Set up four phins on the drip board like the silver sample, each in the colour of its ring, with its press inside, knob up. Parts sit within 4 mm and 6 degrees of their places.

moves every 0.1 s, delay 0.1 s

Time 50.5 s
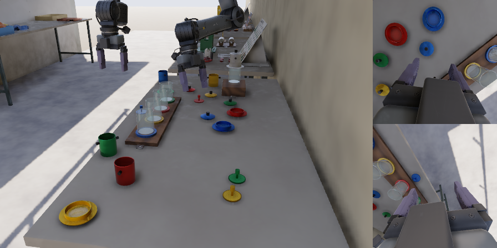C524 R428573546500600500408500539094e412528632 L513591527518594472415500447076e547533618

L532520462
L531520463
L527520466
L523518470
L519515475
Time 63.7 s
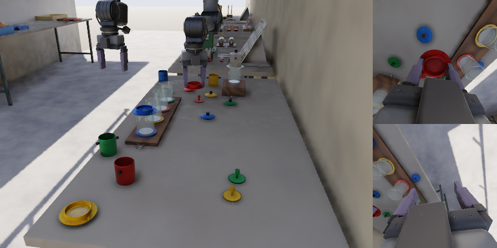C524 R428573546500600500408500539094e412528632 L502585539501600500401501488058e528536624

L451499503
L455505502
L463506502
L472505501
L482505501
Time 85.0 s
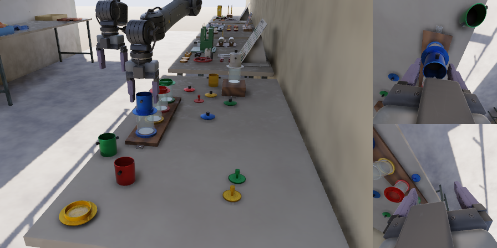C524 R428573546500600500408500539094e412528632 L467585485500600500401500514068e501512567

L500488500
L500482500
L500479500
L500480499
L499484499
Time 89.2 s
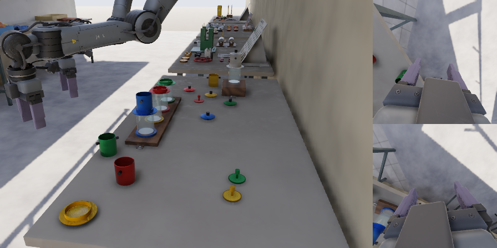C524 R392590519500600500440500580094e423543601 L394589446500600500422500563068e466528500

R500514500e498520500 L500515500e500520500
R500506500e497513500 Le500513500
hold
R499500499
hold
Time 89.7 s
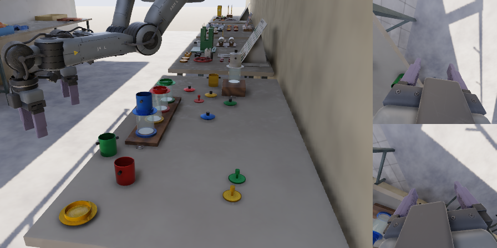C524 R392596519500600500440500580094e422550601 L393594446500600500422500563068e466536500

hold
L504501496499499500508
L508500489499498501500
L515500479498496502500
L522501471496494503500
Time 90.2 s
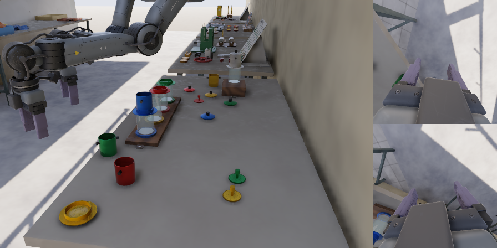C524 R392596519500600500440500580094e422550601 L396594443499600499421500561070e469537499

L529503463495492504500
L532503458494491504500
L533504456494491503500
L532505456494491503500
L533508456493491504500
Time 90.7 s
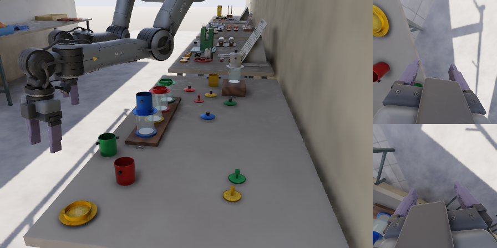C524 R392596519500600500440500580094e422550601 L412596422494599488412500548076e479540493

L533509457493491503500
L533510457493491503500
L532510457493491503500
L530512461494492502500
L527511465495493502500
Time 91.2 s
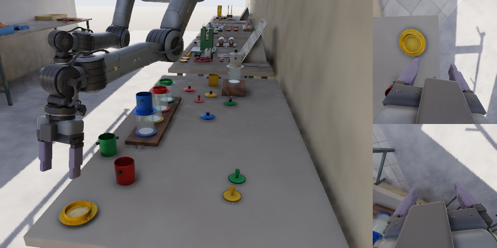C524 R392596519500600500440500580094e422550601 L431601398491596475405500532076e486539486

L522509471495494501500
L517508478496495501500
L511506486497497501500
L506503492498498500500
L503501496499499500500
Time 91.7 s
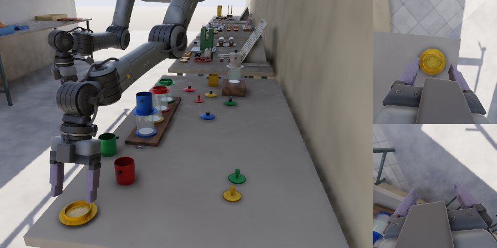C524 R392596519500600500440500580094e422550601 L441606386492594467403500524076e488536481

hold
hold
hold
L500505500
L500511500
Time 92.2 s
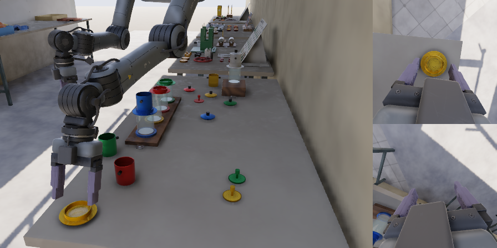C524 R392596519500600500440500580094e422550601 L441606385492594467403500523076e488536481

L500514500
L500515501
L499512500
L499507500
L500503500
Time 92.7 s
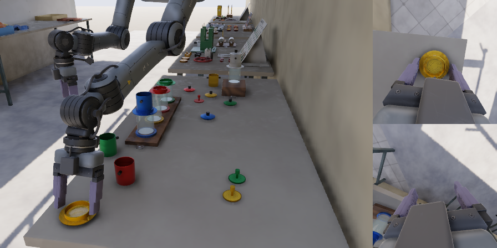C524 R392596519500600500440500580094e422550601 L441613385492594467403500523076e486533479

hold
hold
hold
L500500500500500500477
hold
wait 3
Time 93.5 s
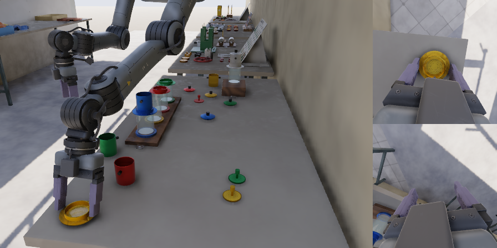C524 R392596519500600500440500580094e422550601 L441614385492594467403500523062e486533479

hold
hold
L500500500500500500494
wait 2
R500498500 L500499500
R500494500e500494500 L500494500e500493499
R500488500e501487500 L500487500e500485499
R500481500e501481500 L500480499e500480499
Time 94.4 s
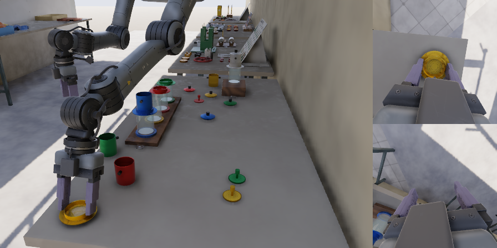C524 R392595519500600500440500580094e422550601 L441613385492594467403500523058e486532479

R500476500e499479500 L500476500e501480501
R500474500e498478500 L500474500e502481502
R500477500e499479500 L500477500e501481501
R500478500e499480500 L500478501e500480501
R500479500e500479500 L500479501e500479500
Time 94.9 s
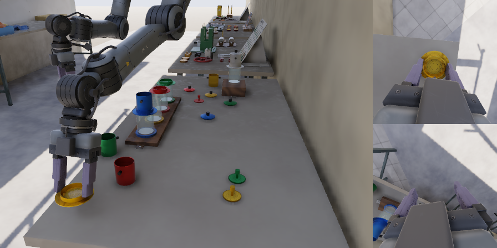C524 R392581519500600500440500580094e422536601 L441599385492594467403500523058e487519480

R499480500e500479500 L500480500e500478499
R500479500e500479500 L500479499e500479499
R500479500e500480500 L500479500e499479500
R500480500e500479500 L500480500e499479500
R500480500e500480500 L500480500e500479500
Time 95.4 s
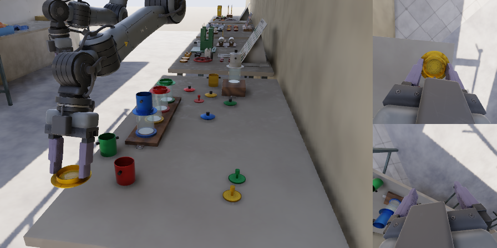C524 R392569519500600500441500580094e422524601 L441587385492594467403500523058e486507480

R500480500e500480500 L500479500e500480500
R500481500e501480500 L500481500e500479499
R500486500e502480500 L500486500e498476497
R500492500e502487500 L500492500e498483497
hold
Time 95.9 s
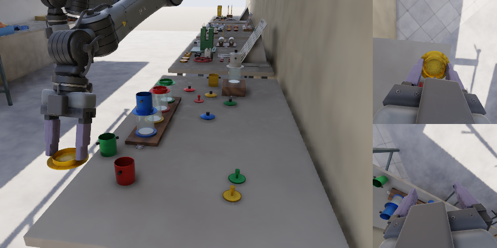C524 R392560519500600500440500580094e422514601 L441578385492594467403500523058e486496479

hold
hold
hold
hold
B496499496
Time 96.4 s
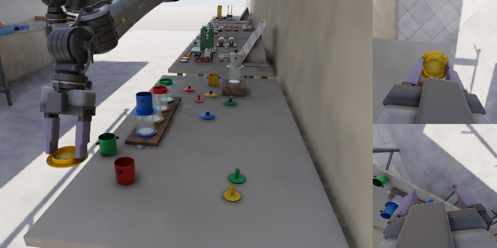C524 R392560519500600500440500580094e422514601 L441577385492594467403500523058e486496479

R500500500 B485498482
B471498464
B458498449
B452498442
B452498442
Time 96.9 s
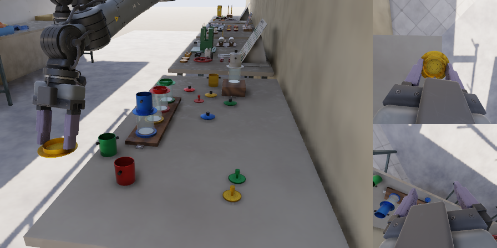C524 R395560539500600500451500587094e438514620 L428577401488594468406500535058e483496490

B459498449
B470498463
B486499482
hold
hold
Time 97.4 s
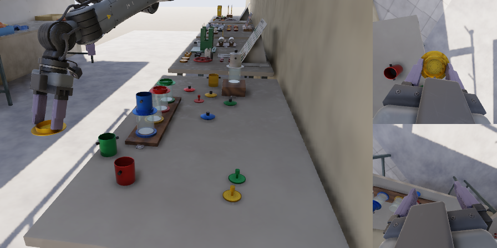C524 R402560563500600500463500593094e453514634 L416578421484594470412500547058e483497500

hold
hold
hold
hold
L503499505500501500500
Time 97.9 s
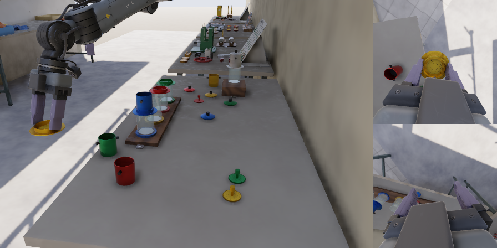C524 R402560562500600500463500593094e452514634 L415577420484594470412500547058e483496499

L507497511
L513496521500503500500
L518493529500504500500
L524492538500505500500
L527491543500506500500
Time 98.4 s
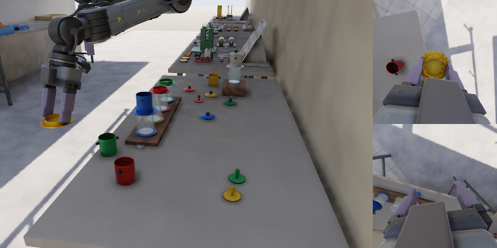C524 R402560562500600500463500593094e452514634 L422574431482594471414500552058e497511513

L528491545500506500500
L527491545500506500500
L527492546501507499500
L528493546501507499500
L528494546500506500500
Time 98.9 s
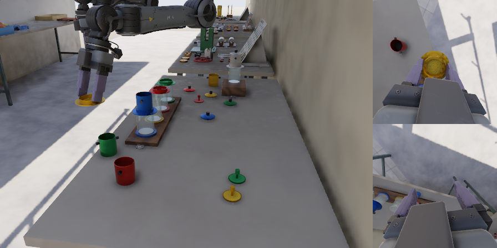C524 R402560562500600500463500593094e452514634 L436569456479594473421500562058e517521533

L528495546500506500500
L528498546500507500500
L528500546500507500500
L528502547501506500500
L528503546501506500500
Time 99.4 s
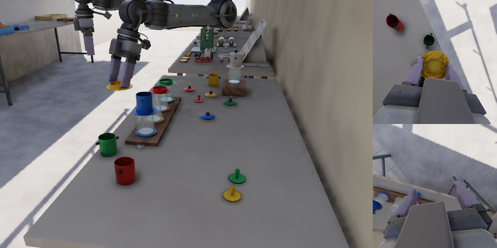C524 R402560562500600500463500593094e452514634 L452568482476594475429500571058e538520553

L527504545500506500500
L526505543500506500500
L523507537500506500500
L518510530501505500500
L512520521500503500500
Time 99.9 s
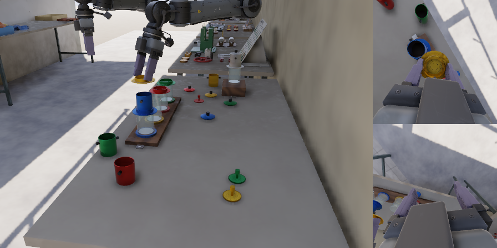C524 R402560562500600500463500593094e452514634 L465571505473594478438500578058e561512560

L508529516500502500500
L506530510
L505526508501501500500
L503517505500501500500
L502510503
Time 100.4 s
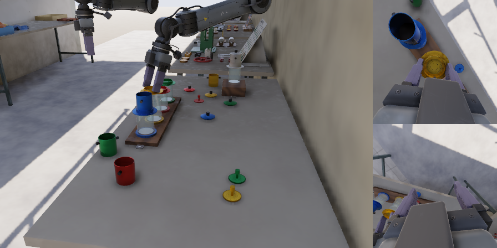C524 R402560562500600500463500593094e452514634 L469585511473594480440500580058e564510558

L501505501
hold
hold
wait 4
L499500499
hold
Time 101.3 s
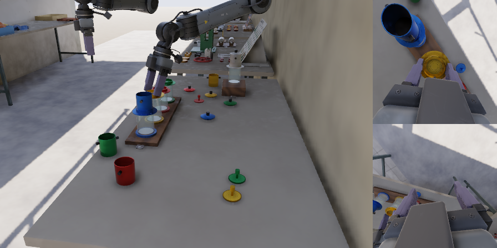C524 R402560562500600500463500593094e452514634 L470586512473594480440500580058e564510558

L500500500
hold
L500501500
L500504500
L500507500
L501510500
L501509500
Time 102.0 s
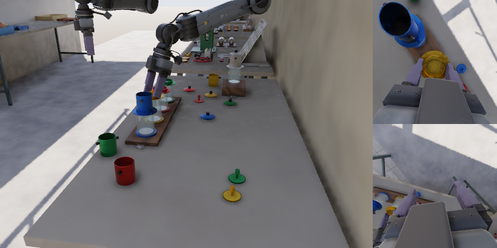C524 R402560562500600500463500593094e452514634 L469589512473594480440500580058e564510558

L500506500
L500503500
hold
hold
hold
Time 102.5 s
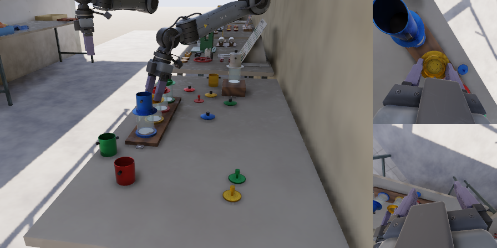C524 R402560562500600500463500593094e452514634 L470591512473594480440500580058e563511558

L500500500500500500515
hold
hold
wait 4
L500495500
L499488501
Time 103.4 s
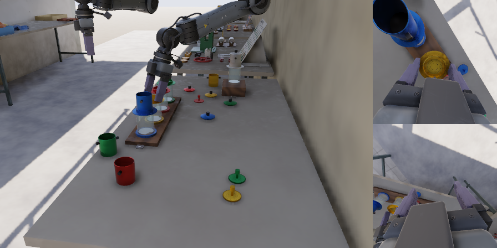C524 R402560562500600500463500593094e452514634 L470591512473594480440500580073e563511558

L498483503501501499500
L497481507502503498500
L493487515503506496500
L488494523504509494500
L484499528504512492500
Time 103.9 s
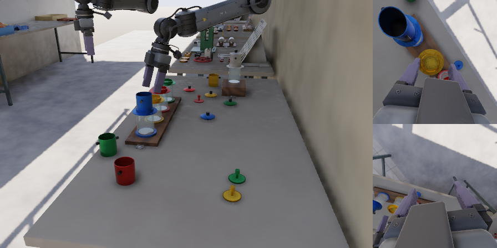C524 R402560562500600500463500593094e452514634 L467583517476596485446500584073e563511556

L483501532505514490500
L484502532505513490500
L485504529504512491500
L488510523503510493500
L490518518502508494500
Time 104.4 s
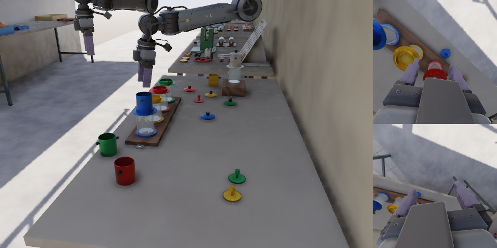C524 R402560562500600500463500593094e452514634 L458584533490599496467500595073e551517549

L493528516502507495500
L493535513502506496500
L494533512501504497500
L496526509500503497500
L498517505500502498500
